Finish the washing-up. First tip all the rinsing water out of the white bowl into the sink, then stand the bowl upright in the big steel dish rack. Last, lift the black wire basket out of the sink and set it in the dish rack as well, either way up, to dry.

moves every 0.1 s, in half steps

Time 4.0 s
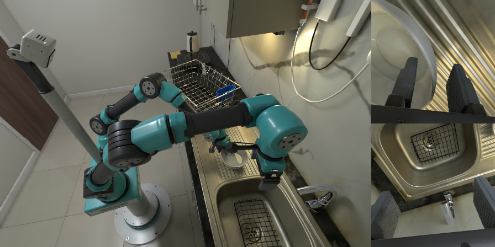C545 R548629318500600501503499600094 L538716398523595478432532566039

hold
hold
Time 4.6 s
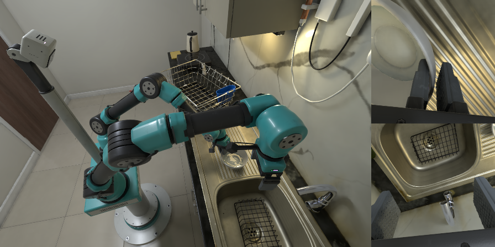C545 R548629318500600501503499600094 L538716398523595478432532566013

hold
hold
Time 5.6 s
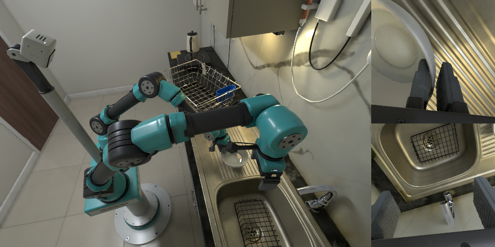C545 R548629318500600501503499600094 L538711398523595478432531566013

L519448451505510497500
R500500500 L525460428507512496500
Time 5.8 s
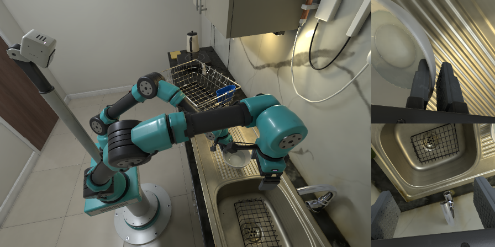C545 R548629318500600501503499600094 L540706393522595480434530569013

L532476415510514494500
L534484407510516494500
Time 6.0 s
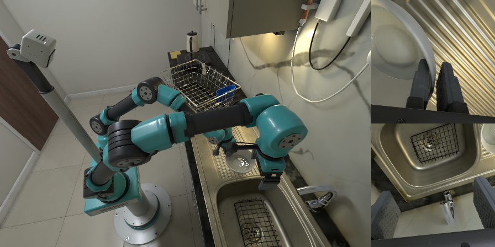C545 R548629318500600501503499600094 L544703384522596483438528574013

L531484409510516494500
L530482413515516491500
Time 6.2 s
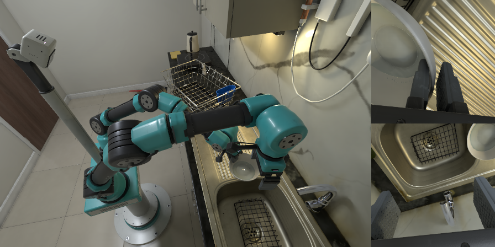C545 R548629318500600501503499600094 L547702374522596486443525579013

L529480419519514488500
L522480438524512487500
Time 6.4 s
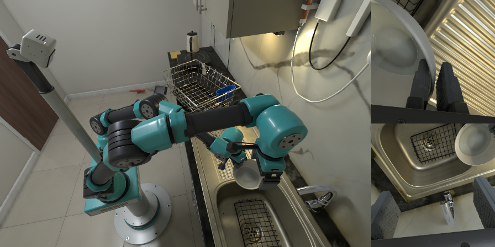C545 R548629318500600501503499600094 L551700365525597492449520584013

L513480458524510486500
L506480475525508484500
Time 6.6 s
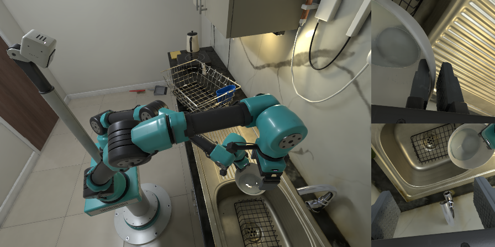C545 R548629318500600501503499600094 L552698360529596501453513587013

L504480484525506484500
L502482490524504486500
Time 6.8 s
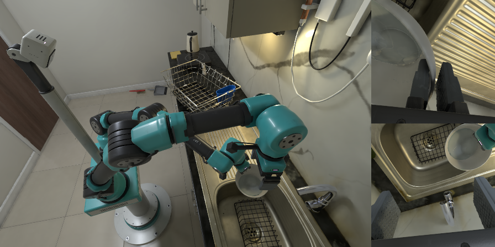C545 R548629318500600501503499600094 L553696359534593511455506589013

L501482490526504486500
L500482492527506484500
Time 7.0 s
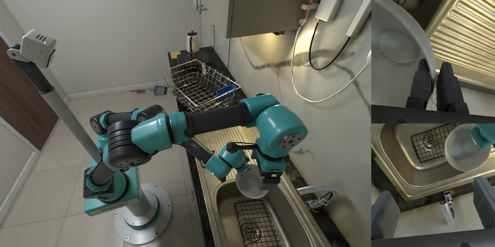C545 R548629318500600501503499600094 L553694358539590520457499590013

L501482490525506484500
L500480492524506486500
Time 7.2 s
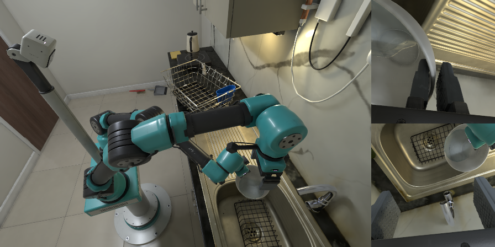C545 R548629318500600501503499600094 L553693357544585528458492591013

L499482489526504486500
L499480487527504484500
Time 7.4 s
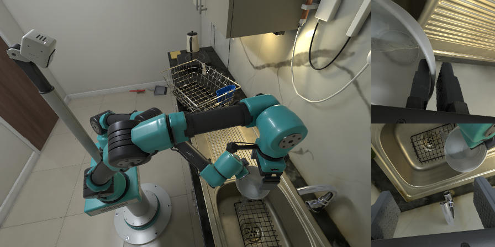C545 R548629318500600501503499600094 L553691356549579536459484590013

L498484485525504484500
L494486484527504484500
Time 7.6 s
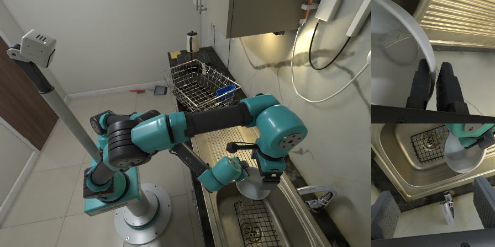C545 R548629318500600501503499600094 L553689355553572544460477588013

L492486482527502484500
L491488479527502482500
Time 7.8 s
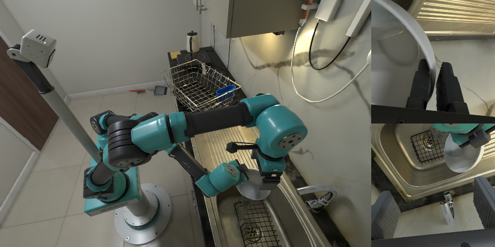C545 R548629318500600501503499600094 L552688353558564551459469586013

L489490479527502482500
L486492476529500483500
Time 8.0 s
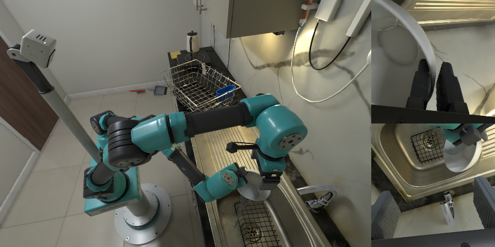C545 R548629318500600501503499600094 L551687350562554557457462582013

L486492474527500482500
L484494473530500481500
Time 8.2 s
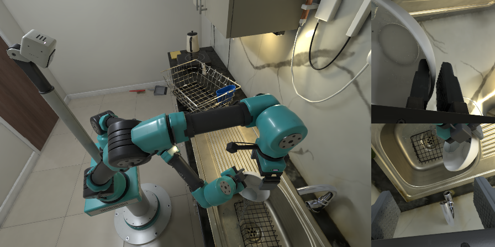C545 R548629318500600501503499600094 L549686348565544562455456578013

L486492476530500481500
L486492474529500483500
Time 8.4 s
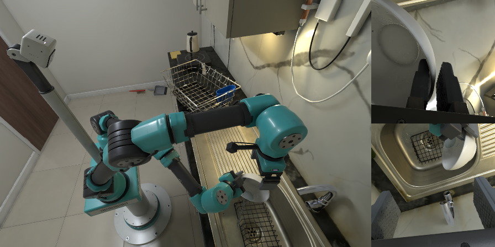C545 R548629318500600501503499600094 L548685345567532567452451572013

L484490473527500482500
L484492475527500482500
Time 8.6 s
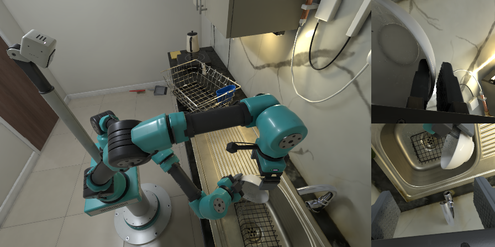C545 R548629318500600501503499600094 L546684342569520570449446567013

L487494478525500484500
L490494483519500488500
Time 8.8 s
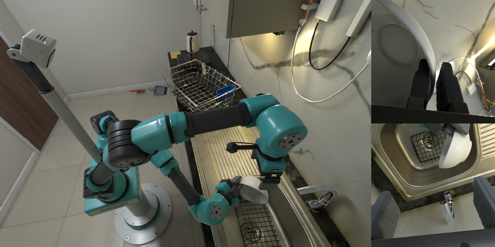C545 R548629318500600501503499600094 L545684339570509571445443561013

L493496488515500491500
L498496493508500494500
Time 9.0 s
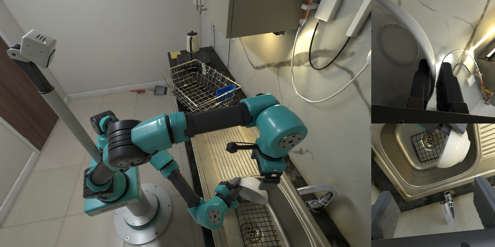C545 R548629318500600501503499600094 L544683338570503571444441558013

L500500498
hold
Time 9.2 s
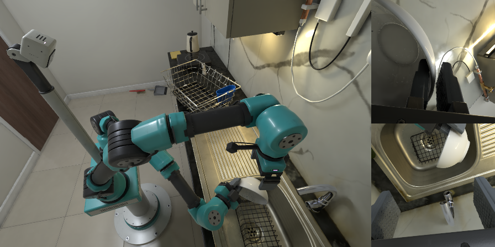C545 R548629318500600501503499600094 L544683338570502571443441557013

hold
hold
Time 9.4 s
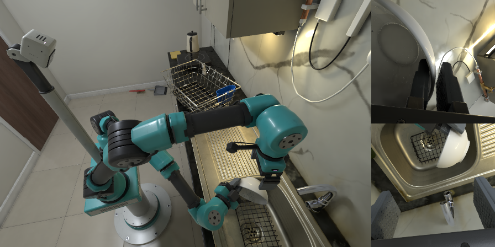C545 R548629318500600501503499600094 L544683338570502571444440557013

hold
hold
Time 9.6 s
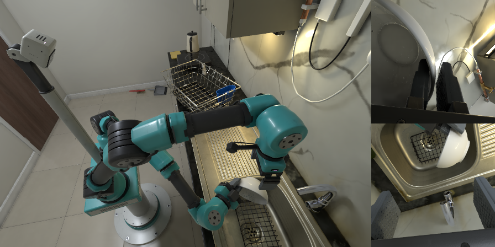C545 R548629318500600501503499600094 L544683338570502571444441557013

hold
hold
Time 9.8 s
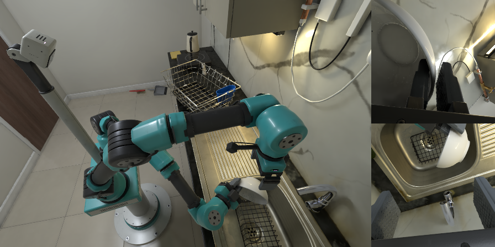C545 R548629318500600501503499600094 L544683338570502571444441557013

L501496513492500500500
L504494526484498506500
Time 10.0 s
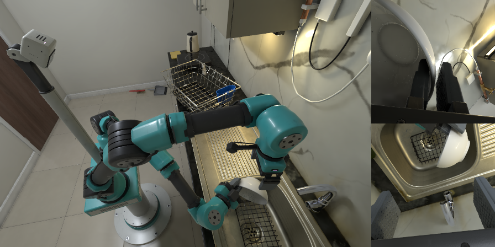C545 R548629318500600501503499600094 L544683339570504571444442559013

L509490537476498513500
L510490544469498515500
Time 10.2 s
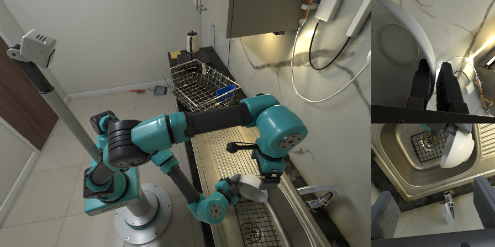C545 R548629318500600501503499600094 L545683343569514571446444563013

L509486548467496514500
L509488548467496516500
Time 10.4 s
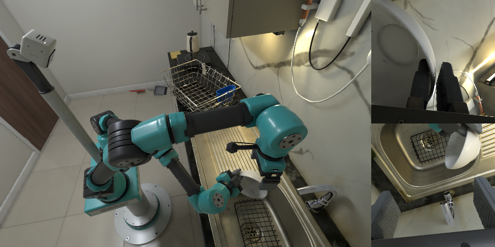C545 R548629318500600501503499600094 L546681348567527569448449569013

L509488548467498516500
L508486550467498516500
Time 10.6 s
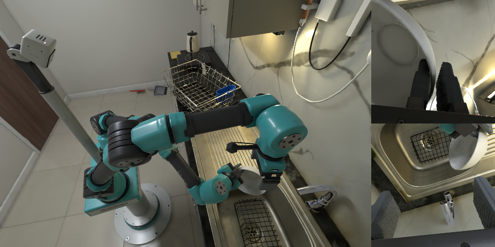C545 R548629318500600501503499600094 L546680353564540566451455575013

L506484551467496516500
L501482554466494514500
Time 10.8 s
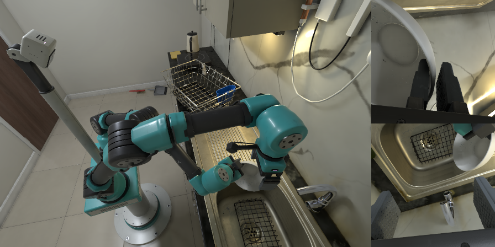C545 R548629318500600501503499600094 L547679359560552561453462579013

L495482559466492514500
L491478562466492512500
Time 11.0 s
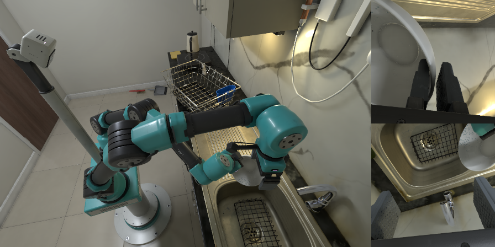C545 R548629318500600501503499600094 L546677365555563555452470583013

L485474566465490510500
L479472575465488510500
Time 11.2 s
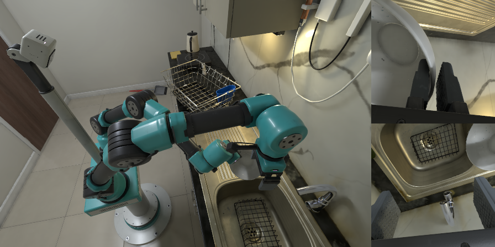C545 R548629318500600501503499600094 L544674373551572547450479584013

L472470578465488510500
L467466582465486508500
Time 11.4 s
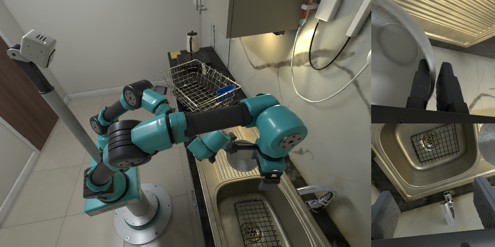C545 R548629318500600501503499600094 L541671381546580539447489584013

L465466582465486508500
L462466583465484508500
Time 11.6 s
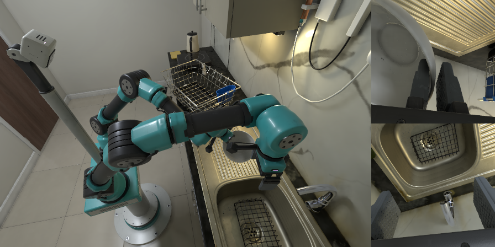C545 R548629318500600501503499600094 L537668390542586531443498582013

L462464585467484506500
L462464585467484506500
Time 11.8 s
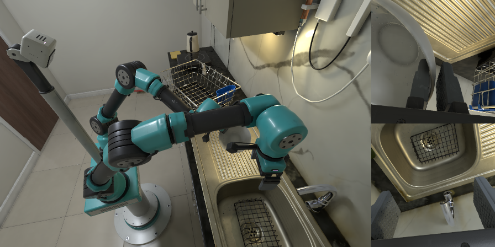C545 R548629318500600501503499600094 L533664399538590522438507578013

L463464588467482506500
L462464592467482506500
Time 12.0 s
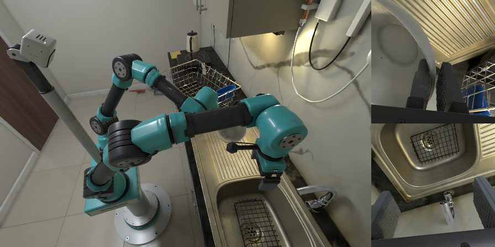C545 R548629318500600501503499600094 L528661409534593513433515572013

L462466593470482505500
L461470595472482503500
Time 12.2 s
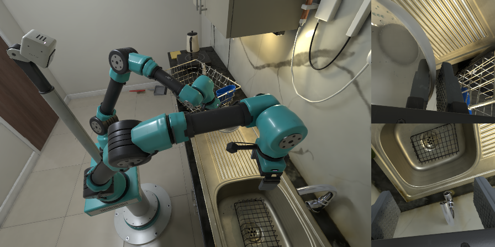C545 R548629318500600501503499600094 L524657419532595504427521565013

L463472596474482504500
L464474600477480502500
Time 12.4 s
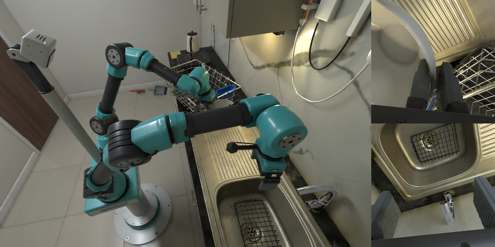C545 R548629318500600501503499600094 L519654429531595497423526558013

L466478601481480501500
L466480601485482502500
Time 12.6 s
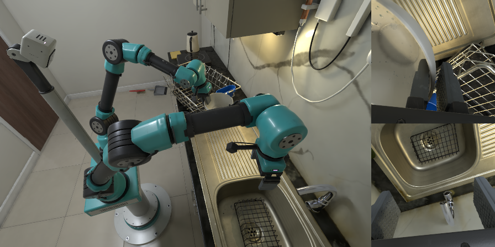C545 R548629318500600501503499600094 L515652440530595492419530550013

L468482603487480501500
R500502500500500500495 L470486604490480499500
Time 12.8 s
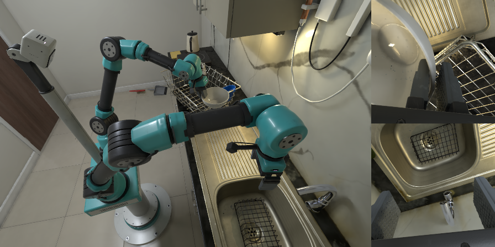C545 R548629318500600501503499600094 L511650452530595490415532542013

R502522500500498502500 L470490604492480500500
R502546500499498504491 L469492606496480499500
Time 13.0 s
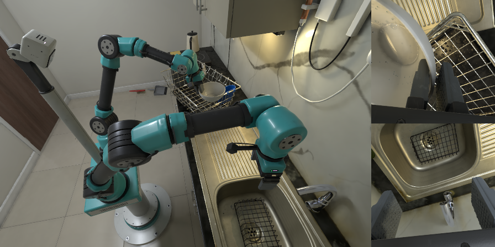C545 R549631318499600501502499600089 L508649463531595489412533534013

R504570501499498506500 L471492606498480500500
R504586501499496506495 L471494606498480500500
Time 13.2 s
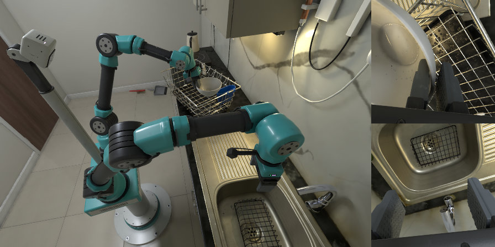C545 R549639318497600500502500600080 L504648475531595491409533527013

R505598503500496506500 L471496606500478498500
R505600503500496508500 L470496608500478498500
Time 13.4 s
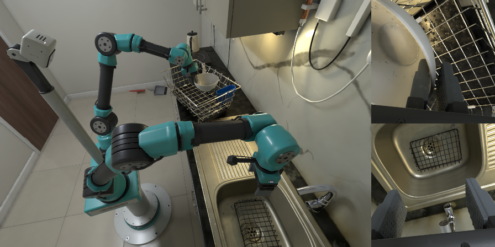C545 R549649318495600500500500600075 L500648486532594493407533519013

R506600501500496508500 L473496607500480500500
R505600503499496506500 L470496608500480500500
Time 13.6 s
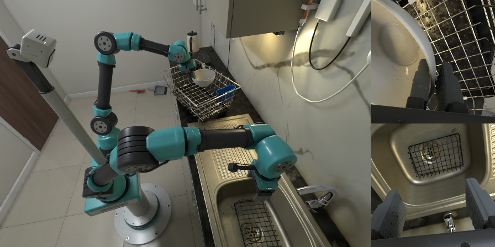C545 R550661319491600500499500600075 L497648498532595496406532512013

R504600501499496506500 L471496606500480498500
R503600503500496506500 L471496606500478498500
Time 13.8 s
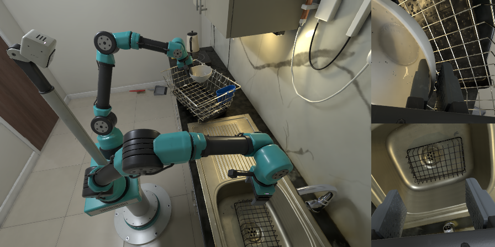C545 R550672319489599499497501600075 L494648510532595498405532504013

R505600503500496506500 L471494604500478498500
R506598501500496506491 L471496606500480498500
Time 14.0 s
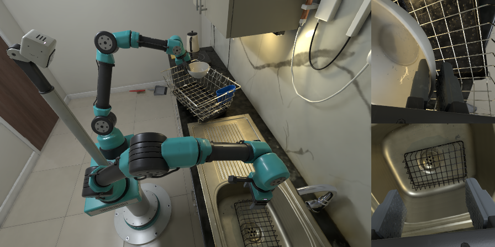C545 R551683319486599499496500600075 L490647522532595501405532496013

R506598501500498506500 L473498607500480498500
R506600501499498506485 L470502608500480498500
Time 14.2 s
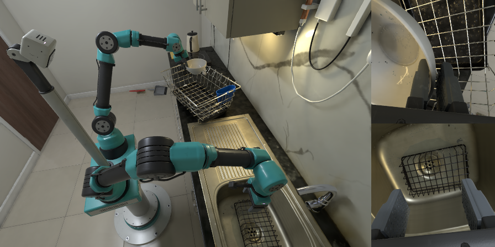C545 R551694319484599499495500600066 L487647533532595503406532489013

R504602501499496506500 L472518602502480499500
R503600503501496504493 L476538593502482499500
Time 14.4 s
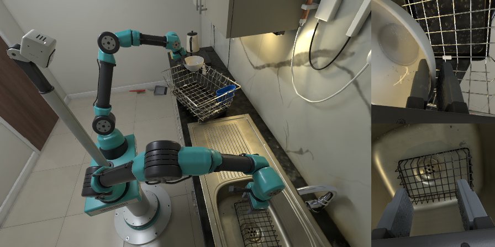C545 R552705319482598498493501600056 L483649545532595506407533482013

R503600503501498504500 L481566574500486498500
R502598500 L487588550500490498500
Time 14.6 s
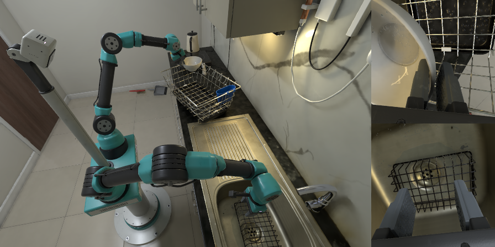C545 R552716320480598498492500600051 L481656553532594508409533476013

R502602500 L495602528
R500600500 L498606510
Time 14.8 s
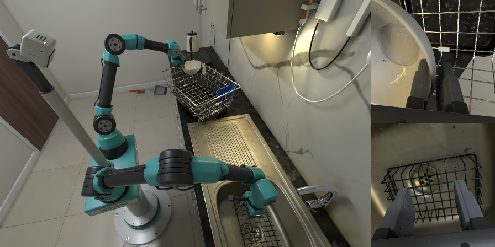C545 R552727320479598498492500600051 L480667557532594509409533474013

R499598498 L500608500
R500588500 L500606498
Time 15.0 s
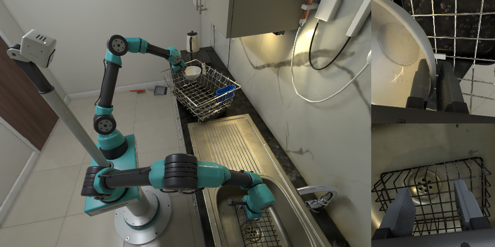C545 R552738320479598498492500600051 L479679557532594509409533474013

R500570500 L502588499
R500550500 L500568500
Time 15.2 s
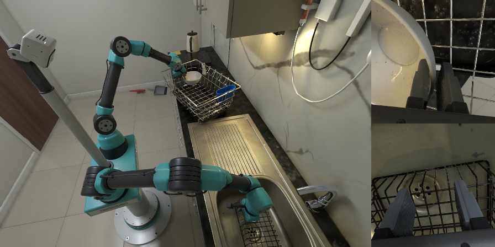C545 R552746320479598498492500600051 L480690557531595509409533474013

R500526500500500500500 L500548498
L500532498
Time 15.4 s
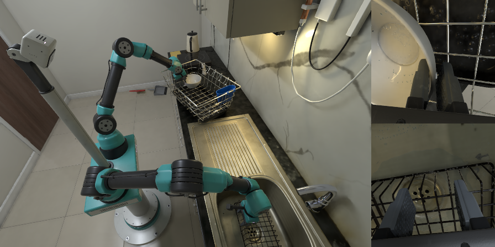C545 R552750320479598498492500600051 L480696557531595509409533474013

L500514500
hold
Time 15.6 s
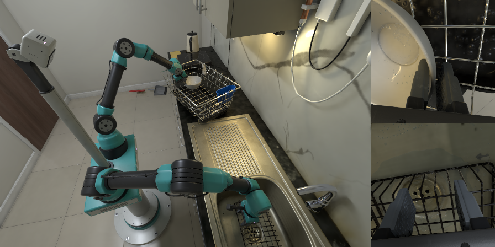C545 R552750320479598498492500600051 L480698557531595509409533474013

hold
hold
